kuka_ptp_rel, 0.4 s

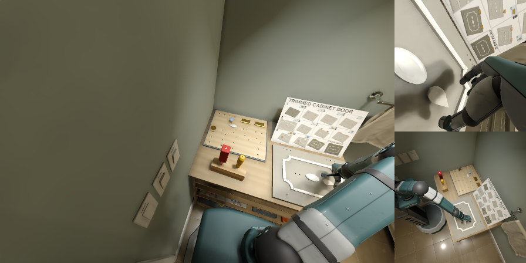R joints 43 51 99 -6 -40, 498 -424 64, -19 -35 -92, 97 -21 -12, 48, tips 16 4 124, 15 90 125, 7 43 75. Torso joints 691. Base. Camera 13 194 837, 60 18 -78, 28 -96 0

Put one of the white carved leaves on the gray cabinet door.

PTP_REL {A1 0.27, A2 0.84, A3 3.67, A4 -12.55, A5 8.67}
GRIP(48.6)
SET_thumb({thumb_x -0.2, thumb_y -1.0, thumb_z 0.5})
